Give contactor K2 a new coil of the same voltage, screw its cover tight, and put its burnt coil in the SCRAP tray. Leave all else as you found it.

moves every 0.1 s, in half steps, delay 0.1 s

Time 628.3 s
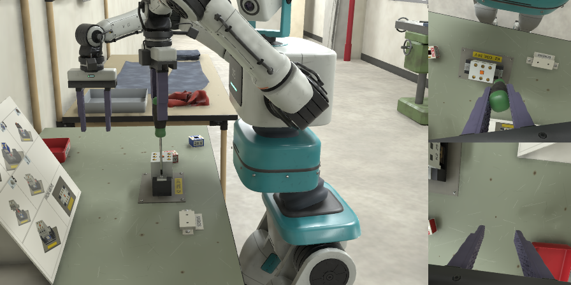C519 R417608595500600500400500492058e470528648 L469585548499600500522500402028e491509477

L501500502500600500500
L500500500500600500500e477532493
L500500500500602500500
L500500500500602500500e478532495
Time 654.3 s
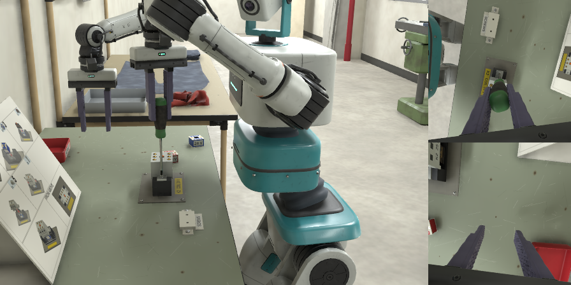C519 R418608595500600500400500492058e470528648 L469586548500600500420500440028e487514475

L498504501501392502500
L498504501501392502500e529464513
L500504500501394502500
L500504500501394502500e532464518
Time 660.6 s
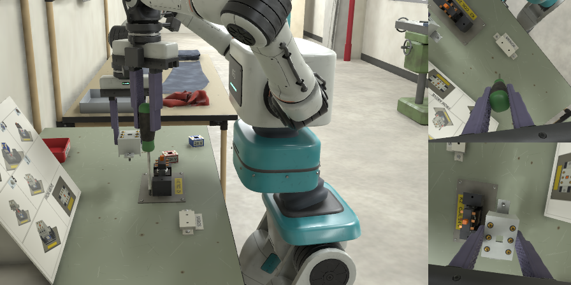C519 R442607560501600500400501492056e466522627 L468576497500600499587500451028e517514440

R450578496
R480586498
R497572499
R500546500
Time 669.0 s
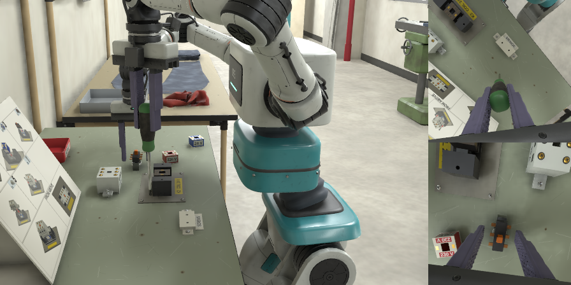C519 R445631600500600500400500492060e476540665 L468577497500600499587500451028e517514440

R512432481502500499503
R528450454
R545478428
R550496417e469470439
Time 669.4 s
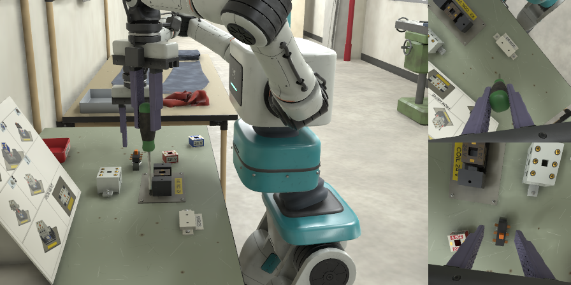C519 R449618593500600500400500492063e475533659 L468577497500600499587500451028e517514440

R552502416
R551502415
R552502416497500499503
R548504421
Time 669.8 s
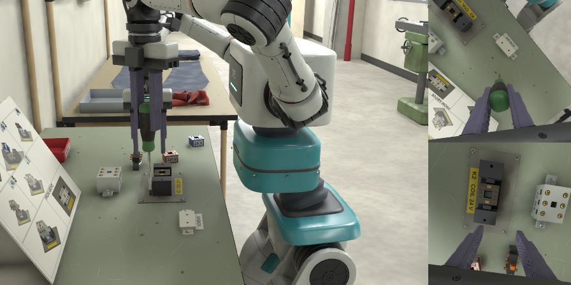C519 R459618576500600501400500492063e469529647 L468577497500600499587500451028e517514440

R541508433
R524518459e488496454
R509524488
R502516499
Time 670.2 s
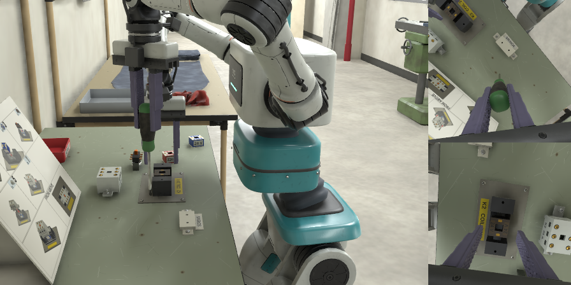C519 R468621562500600500400500492066e464527632 L468576496500600499587500451028e517514440

R500506500
R500500500500500500500
R500500500
R500502500
R500510500
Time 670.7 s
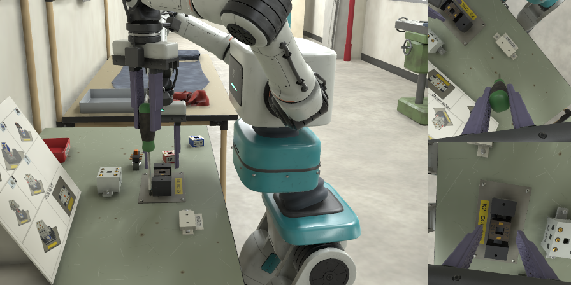C519 R468623562500600500400500492066e464528632 L468577497500600499587500451028e517514440

R500522500
R500532500
R498538501
R500532500
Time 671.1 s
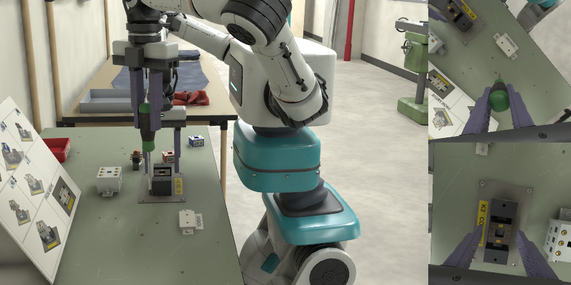C519 R468628562500600500400500492066e462531630 L468577497500600499587500451028e517514440

R500522500
R500512500
hold
hold
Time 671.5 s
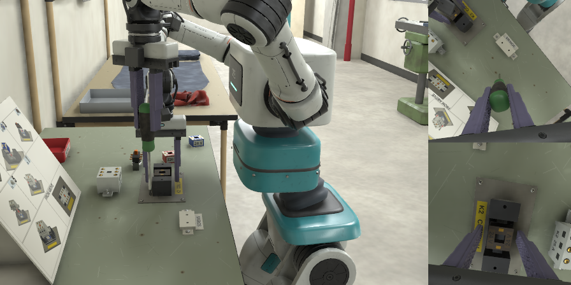C519 R468633562500600500400500492066e461533629 L468577497500600499587500451028e517514440

R500500500500500500471
hold
hold
hold
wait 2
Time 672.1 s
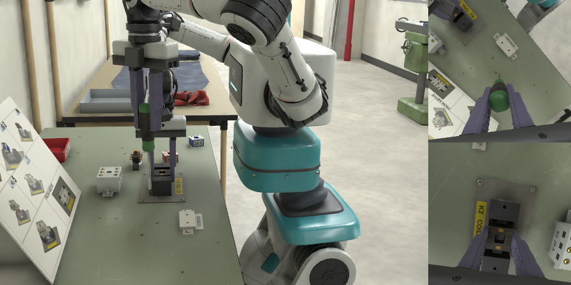C519 R468633562500600500400500492042e461533629 L468577497500600499587500451028e517514440

R500496500
R500482500500500500493
R498462501500500500504
R495438503500502500500
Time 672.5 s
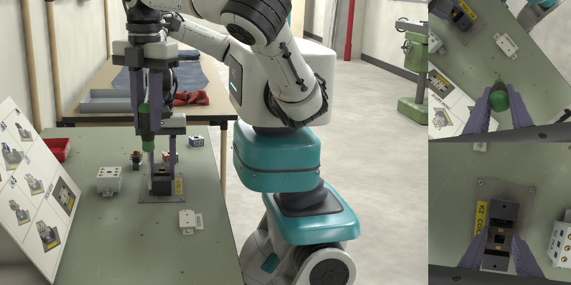C519 R468629562500600500400500492042e462531631 L468577497500600499587500451028e517514440

R486424508501506502500
R459440528500510504500e525474536
R431466545500512504500e522490550
R418484553499516506500e517506551
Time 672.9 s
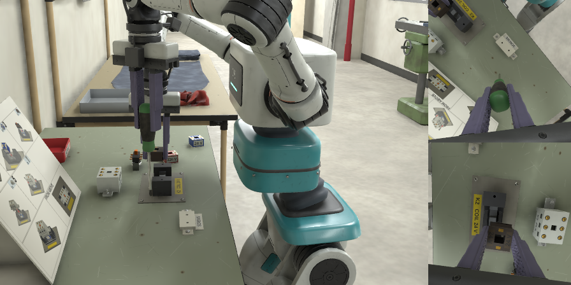C519 R459616568498600500400498499042e467526639 L468577496500600499587500451028e517514440

R413496556500520507500e514510545
R412500559501520509500
R413500556501518509500
R413502556501518509500
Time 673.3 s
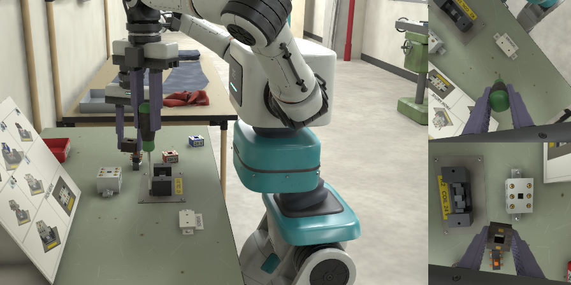C519 R442615579493600500401493512042e470528647 L468576497500600499587500451028e517514440

R413502556499520510500
R413500556498520508500
R413498556498518508500e504510514
R413500556498518508500e501508509
